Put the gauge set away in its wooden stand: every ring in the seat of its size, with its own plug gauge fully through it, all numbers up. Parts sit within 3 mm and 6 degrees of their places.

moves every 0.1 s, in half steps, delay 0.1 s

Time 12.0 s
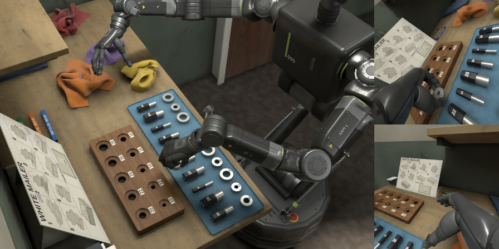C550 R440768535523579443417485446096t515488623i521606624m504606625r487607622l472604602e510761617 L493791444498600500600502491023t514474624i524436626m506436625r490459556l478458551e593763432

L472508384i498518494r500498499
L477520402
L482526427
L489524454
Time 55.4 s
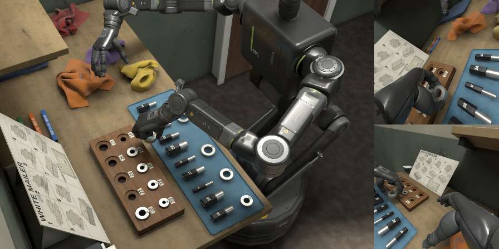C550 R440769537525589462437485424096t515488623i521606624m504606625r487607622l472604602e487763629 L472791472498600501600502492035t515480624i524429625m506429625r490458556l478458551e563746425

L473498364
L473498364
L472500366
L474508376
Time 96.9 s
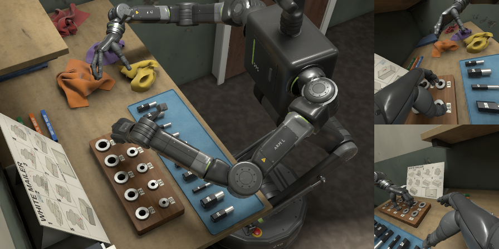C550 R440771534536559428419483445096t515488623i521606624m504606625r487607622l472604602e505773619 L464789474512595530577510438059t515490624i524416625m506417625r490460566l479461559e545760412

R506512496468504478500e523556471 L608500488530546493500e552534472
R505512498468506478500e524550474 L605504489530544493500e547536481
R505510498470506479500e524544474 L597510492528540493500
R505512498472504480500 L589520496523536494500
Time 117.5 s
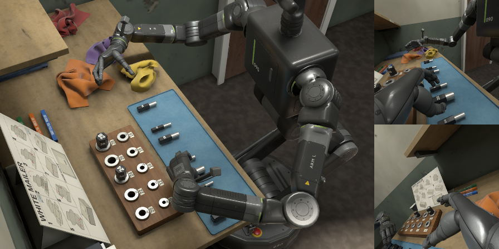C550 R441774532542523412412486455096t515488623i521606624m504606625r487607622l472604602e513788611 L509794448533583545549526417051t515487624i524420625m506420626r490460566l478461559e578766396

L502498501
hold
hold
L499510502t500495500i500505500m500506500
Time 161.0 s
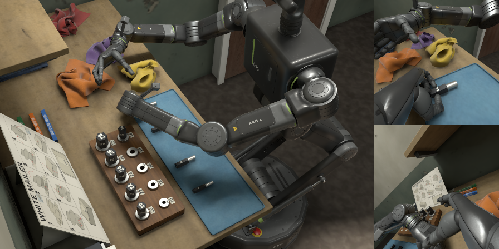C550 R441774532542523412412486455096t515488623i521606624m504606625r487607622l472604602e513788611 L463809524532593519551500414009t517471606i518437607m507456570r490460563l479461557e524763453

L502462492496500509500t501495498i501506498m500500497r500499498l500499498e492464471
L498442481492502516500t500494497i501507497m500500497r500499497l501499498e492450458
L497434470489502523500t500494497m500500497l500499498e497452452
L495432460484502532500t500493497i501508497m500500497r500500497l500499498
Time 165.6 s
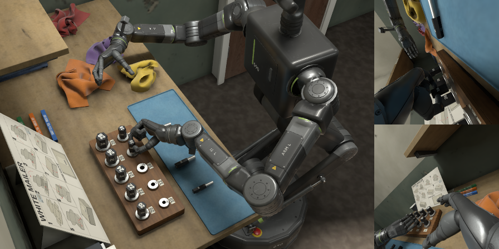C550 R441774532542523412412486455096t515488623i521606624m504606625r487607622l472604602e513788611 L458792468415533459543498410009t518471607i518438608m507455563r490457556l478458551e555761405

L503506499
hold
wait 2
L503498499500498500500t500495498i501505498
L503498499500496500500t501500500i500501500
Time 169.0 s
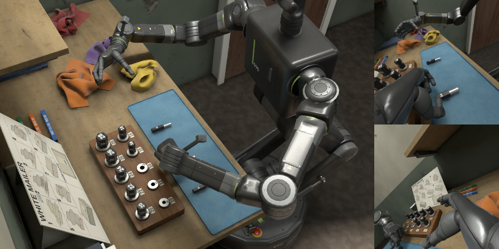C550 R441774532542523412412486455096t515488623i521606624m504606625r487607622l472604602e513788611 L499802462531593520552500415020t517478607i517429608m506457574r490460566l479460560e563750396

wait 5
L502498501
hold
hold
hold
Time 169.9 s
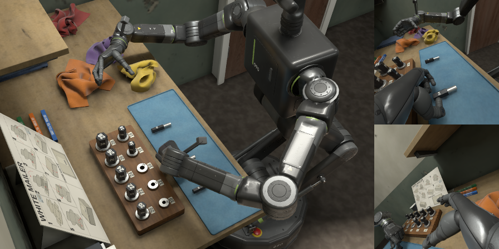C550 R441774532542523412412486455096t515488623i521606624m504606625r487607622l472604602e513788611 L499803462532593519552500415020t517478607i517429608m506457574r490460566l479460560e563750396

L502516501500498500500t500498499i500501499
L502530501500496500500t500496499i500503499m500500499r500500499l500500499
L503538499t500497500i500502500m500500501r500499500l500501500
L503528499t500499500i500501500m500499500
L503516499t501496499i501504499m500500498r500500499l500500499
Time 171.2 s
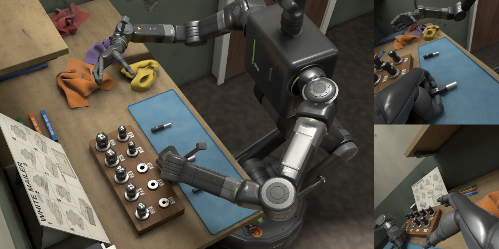C550 R441774532542523412412486455096t515488623i521606624m504606625r487607622l472604602e513788611 L499810462531593520554500416010t517472607i518437608m506457573r490460566l478461559e563754397

Lt500498499i500501499
Lt501495499i501503498m500500499r500500498l501500498
Lm500500498r500500497
Lt501496499i501504498m500500497l501500497
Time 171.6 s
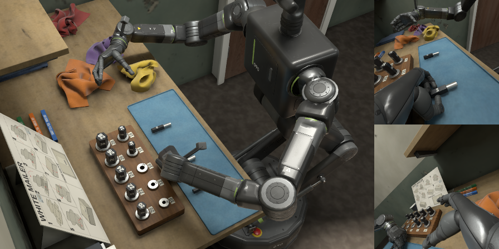C550 R441774532542523412412486455096t515488623i521606624m504606625r487607622l472604602e513788611 L499810462531593520554500416008t517471606i518439608m506457572r490460565l479461559e563754397

Lt500496499m500500497r500500497
Lt500495498i500505498m500500497l500499498
Lm500500497r500499497l500499498
Lt500495498i501507498
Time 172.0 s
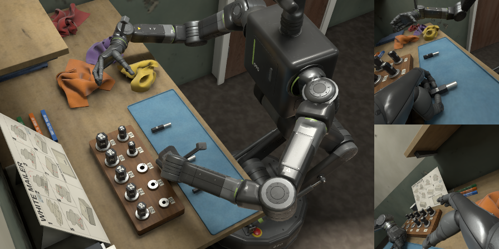C550 R441774532542523412412486455096t515488623i521606624m504606625r487607622l472604602e513788611 L499810462532593520554500416007t517469606i518438607m506457569r490460562l479461556e563754397

L502492501499500502500t500494497i501507497m500499498r500499498l500499498
L502478501497500505500
L498460499494500513500t501493496i502508496m500499498r500499498l500499498e505472489
L493444496490500520500
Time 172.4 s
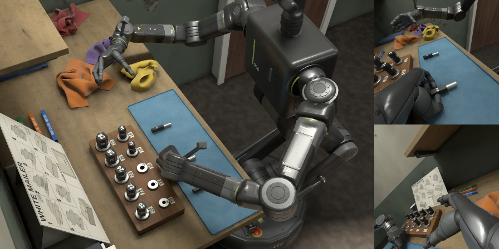C550 R441774532542523412412486455096t515488623i521606624m504606625r487607622l472604602e513788611 L499808462530594519554500416007t517469607i518438608m506456566r490459559l479459554e564751396

L487436496484502528500i502509496m500500497r500499497l500499498
L480434495481504535500
L477434493478504540500
L475442492477504542500
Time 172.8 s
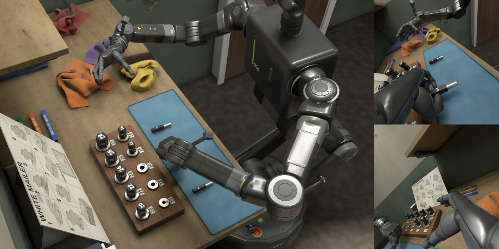C550 R441774532542523412412486455096t515488623i521606624m504606625r487607622l472604602e513788611 L495796461510599507552501415007t518469607i519438608m506456563r490458557l478458552e566744393

L473448491475504541500
L470454492475504541500
L470460494476504544500e504476495
L471466495476504544500
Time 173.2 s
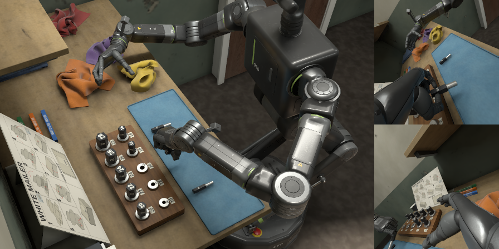C550 R441774532542523412412486455096t515488623i521606624m504606625r487607622l472604602e513788611 L488786459482598491549501413007t518469606i519438608m506456563r490458556l478458551e567739392

L473470496477504542500
L473472496477502542500
L473478496477502542500
L476484495475504541500
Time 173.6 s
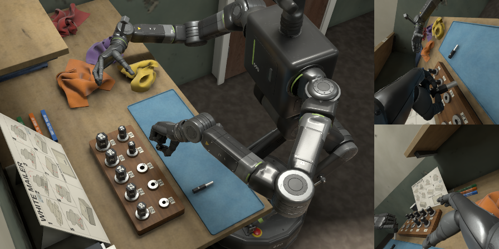C550 R441774532542523412412486455096t515488623i521606624m504606625r487607622l472604602e513788611 L481780457454586477547501412007t518469606i519438608m506456563r490458556l478458551e568739392

L476488495475504541500
L478494494475504541500
L480500495476504544500
L481506493476504544500
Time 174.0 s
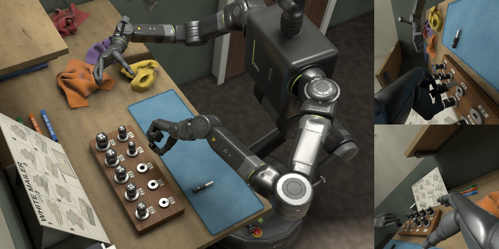C550 R441774532542523412412486455096t515488623i521606624m504606625r487607622l472604602e513788611 L475778456432565465545499411007t518469606i519438608m506456563r490458556l478458551e569745392

L481512493477504542500
L480518490480502537500
L480522490483502530500
L479524488488502521500
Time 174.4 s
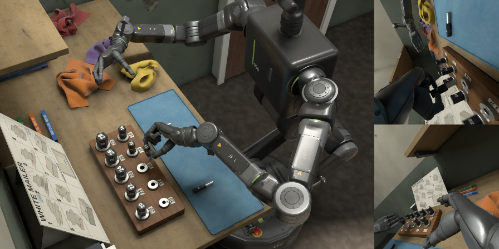C550 R441774532542523412412486455096t515488623i521606624m504606625r487607622l472604602e513788611 L470781454417539459543498410007t519469606i519439608m506456563r490458556l478458551e572756394

L484518488492502512500
L493510492
hold
hold
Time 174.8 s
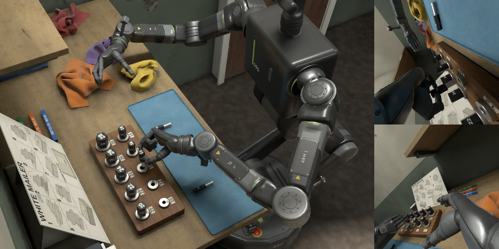C550 R441774532542523412412486455096t515488623i521606624m504606625r487607622l472604602e513788611 L467784452414531459542497409006t519469606i519439608m506456563r490458556l478458551e573760395

hold
L501498498499500502500
L501500498496500509500
L503502499492500516500
L504506500493500514500
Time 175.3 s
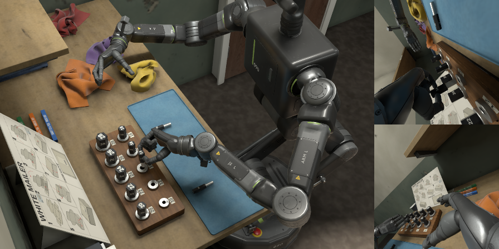C550 R441774532542523412412486455096t515488623i521606624m504606625r487607622l472604602e513788611 L467784452413527458542497410006t519469606i519438608m506456563r490458556l478458551e574762396

L503506499e505510504
L500508500
L500508500
L502510501
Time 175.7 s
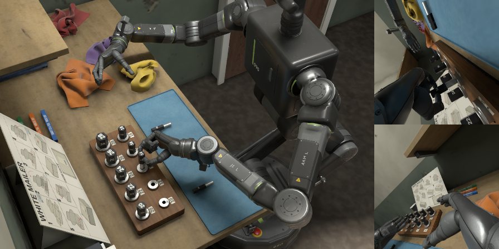C550 R441774532542523412412486455096t515488623i521606624m504606625r487607622l472604602e513788611 L466786452412522458543497410006t519469606i519438608m506456563r490458556l478458551e575764396

L503508499501500498500
L503510499502498496500t498493496i501509495m500499499r499499499l500500499
L503510499503498495500
L504510502504500493500
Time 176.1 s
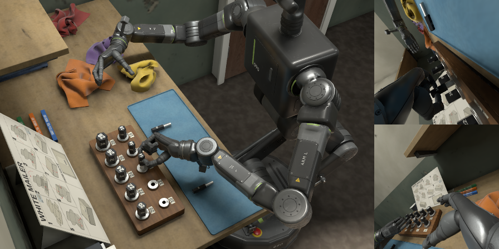C550 R441774532542523412412486455096t515488623i521606624m504606625r487607622l472604602e513788611 L467788452413523457543497410007t518468606i518438608m506455563r490457556l478458551e574765397

L503508499504500493500
L503508499504500493500
L503508499504500493500
L502508501503500495500
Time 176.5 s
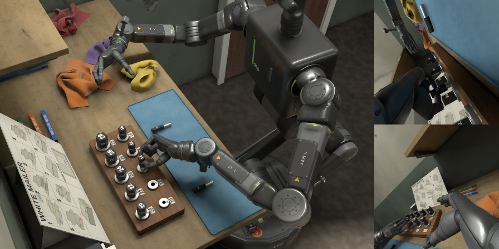C550 R441774532542523412412486455096t515488623i521606624m504606625r487607622l472604602e513788611 L467791452414529458543497410007t518468606i518438608m506455562r490457556l478458551e574764396

L503510499503500495500
L503508499
L503502499
L503500499501500498500
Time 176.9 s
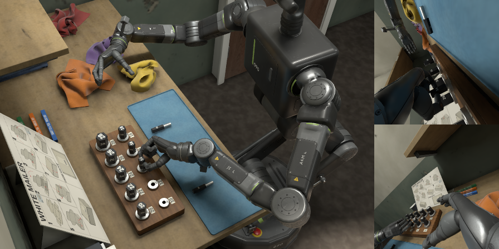C550 R441774532542523412412486455096t515488623i521606624m504606625r487607622l472604602e513788611 L466793452415532458543497410007t518468606i518438608m506455562r490457556l478458551e573764397

hold
hold
L504496502500498500500t500495498i502508496
L502498501500496500500t500498499i501503499
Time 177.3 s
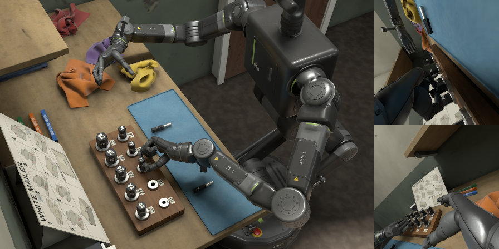C550 R441774532542523412412486455096t515488623i521606624m504606625r487607622l472604602e513788611 L466793452415533458543497410007t518468606i518438608m506455562r490457556l478458551e573764397

L502498501500494500500t500501500i500499500
L503498499500494500500
L504496500499494502500t499502500i499498500
L504494502500496500500t499503500i499498500
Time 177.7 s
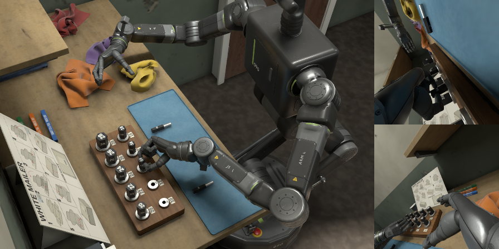C550 R441774532542523412412486455096t515488623i521606624m504606625r487607622l472604602e513788611 L467793452417533455546497411008t518469606i518437608m506455562r490457556l478458551e573765397

L511486505t499505500i499495500m500500501
L522474511503498495500t500506501i499493499m500501505r500501502l500501501
L533460514507498486500t500504500m500501506r500502506l501502505
L539448521515500474500m500500506r500502505l501503505
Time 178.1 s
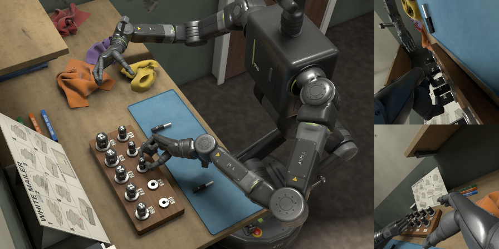C550 R441774532542523412412486455096t515488623i521606624m504606625r487607622l472604602e513788611 L469790453418535454548497412017t517475607i517431608m506455565r490458557l478459551e572762396

L535448528522500464500m500500506r500500505l501501506
L528458538526500457500m500500505r500501505
L515472547525498452500m500501504r500501505l500500503
L505484554526498451500m500501503e437448516
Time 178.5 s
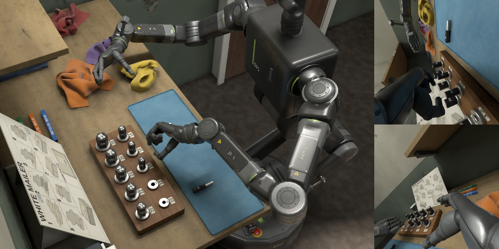C550 R441774532542523412412486455096t515488623i521606624m504606625r487607622l472604602e513788611 L476782460430560461547497412019t517476606i517429608m506456572r490459564l478461558e565750395

L500498555528498451500l500500501e438460523
L500506555528500451500l501500501
L501514554528500451500
L499516553527498453500
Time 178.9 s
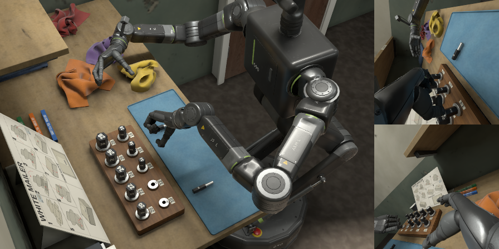C550 R441774532542523412412486455096t515488623i521606624m504606625r487607622l472604602e513788611 L476783471455585474547498412018t517476606i517429608m506457574r490460566l479461559e553744400

L499520553527498453500
L497520552527498453500
L498522550527500453500
L499524548527500453500
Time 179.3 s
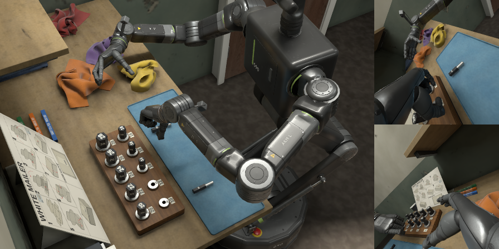C550 R441774532542523412412486455096t515488623i521606624m504606625r487607622l472604602e513788611 L477788482486599490548498412018t517476606i517429608m506457574r490460566l479461559e544746408

L500528547527498453500
L498534546526498455500
L499540544525498459500
L498542541522500464500
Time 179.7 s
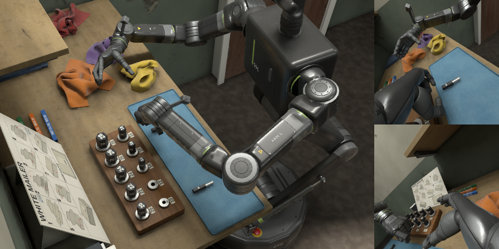C550 R441774532542523412412486455096t515488623i521606624m504606625r487607622l472604602e513788611 L477794492518598509548499412018t517476606i517429608m506457574r490460566l479461559e537753418

L501542534515500474500
L503536526509500486500
L504520515
L502506505
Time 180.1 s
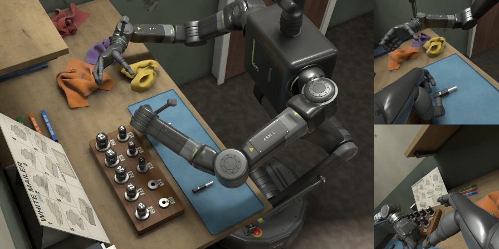C550 R441774532542523412412486455096t515488623i521606624m504606625r487607622l472604602e513788611 L477802499533593518548500412018t517476606i517429608m506457574r490460566l479461559e535759424

hold
hold
L501514498t500498500i500502500e499500502
L502528496t500497499i500503499m500500499r500500499
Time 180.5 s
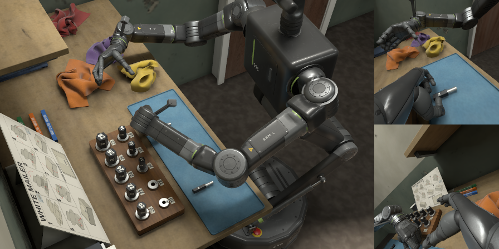C550 R441774532542523412412486455096t515488623i521606624m504606625r487607622l472604602e513788611 L477803500533593518548500412018t517476606i517429608m506457574r490460566l479461559e535759425

L504534497t500498500i500502500m500499500r501500500
L504528497r501500500
L504516497500500500500t500497499i500504499m500500498r500500498l500500499
Lt500499500i500500501m500501500r499500500l500500501
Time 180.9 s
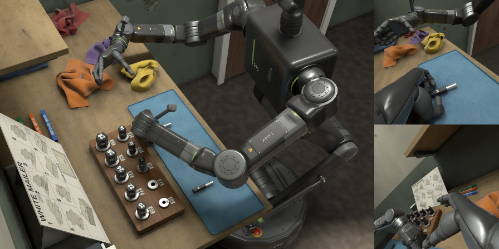C550 R441774532542523412412486455096t515488623i521606624m504606625r487607622l472604602e513788611 L477809499533593518548500412015t517474606i517431607m506456574r491460566l479461559e535762425

Lt500498499i500503499m500500499r499500499l500500499
Lt501495499i501506498m500500497r500499498l500500498
Lt501493498i502509497m500500497r500500497l501500497
Li501506498m500500497r500500497
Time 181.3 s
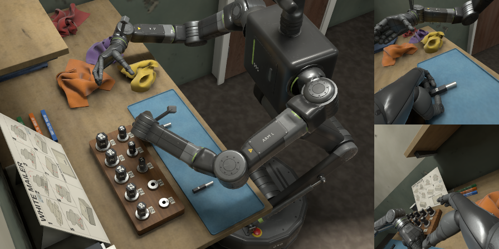C550 R441774532542523412412486455096t515488623i521606624m504606625r487607622l472604602e513788611 L478810499533593518548500412008t517470605i518436606m506456571r490460564l479461558e535762425

Lt501495499i501505499m500500497r500500497l501499497
Lt500495498m500500497r500500497
Lt501493498i501506498m500500497l500500498
Lt501493497i501508497m500500497r500499497l500500498
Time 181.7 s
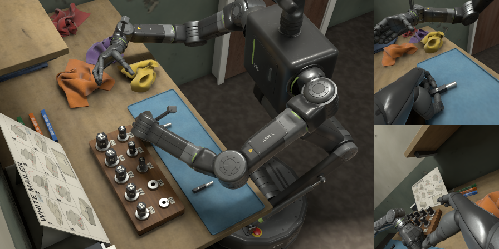C550 R441774532542523412412486455096t515488623i521606624m504606625r487607622l472604602e513788611 L478810499533593518548500412006t518468606i518438607m506457568r490460561l479460555e535762425

Lt501492497m500500497l500500498
L501492498499500502500m500500497r500499497l500499498
L501478498498500504500m500499498l500499498
L500460491496500509500m500499498r500499498
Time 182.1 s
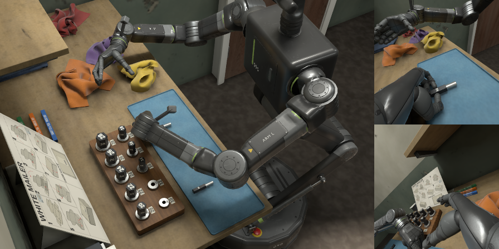C550 R441774532542523412412486455096t515488623i521606624m504606625r487607622l472604602e513788611 L477809499533593517548500412005t518468606i518439607m506456564r490459558l479460552e535761425

L499442479492500516500
L498432463488502525500
L499432453484502532500m500499500r499499499l500499499
L499438446482502538500e525450448
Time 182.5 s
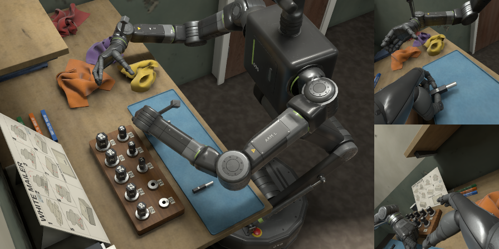C550 R441774532542523412412486455096t515488623i521606624m504606625r487607622l472604602e513788611 L476798494520597511547500412006t518468607i518439607m506456563r490458556l478459551e538754417

L501446443479502539500
L502454441479502539500
L507460441479502539500
L511464441481502540500
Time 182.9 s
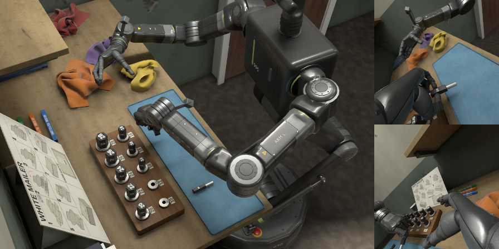C550 R441774532542522412412486455096t515488623i521606624m504606625r487607622l472604602e513788611 L475789482493600497546500411006t518468607i518439607m506455563r490457556l478458550e545746407

L514468440481502540500
L516474441479502539500
L517476442479502539500
L519480443479502539500
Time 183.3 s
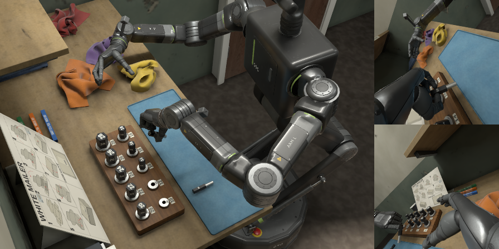C550 R441774532542523412412486455096t515488623i521606624m504606625r487607622l472604602e513788611 L476783470467593483545500411006t518468607i518439607m506455563r490457556l478458550e556744399

L522482442479502539500
L524484443479502539500
L522484442480502541500
L522486442480502541500
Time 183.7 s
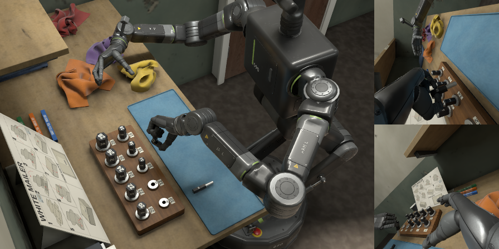C550 R441774532542523412412486455096t515488623i521606624m504606625r487607622l472604602e513788611 L479779458443577471544499410006t518468607i518439607m506455563r490457556l478458550e570745392

L522490442479502539500
L518496444479502539500
L510504447478502540500
L500516451481502540500
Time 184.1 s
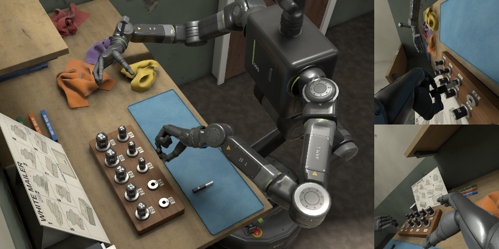C550 R441774532542523412412486455096t515488623i521606624m504606625r487607622l472604602e513788611 L482777446424554463543498410006t518468607i518439607m506455563r490457556l478458550e585749388

L485528453483500534500
L477534460486500524500
L474530472490500515500e503526508
L479520483
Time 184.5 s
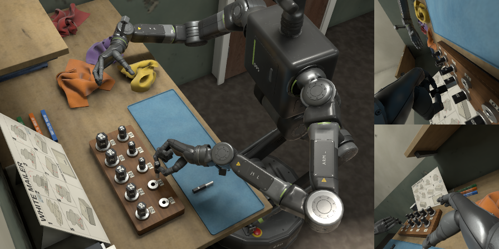C550 R441774532542523412412486455096t515488623i521606624m504606625r487607622l472604602e513788611 L478782438415533459543497410006t518468607i518439607m506455563r490457556l478458550e591756389

hold
hold
hold
hold
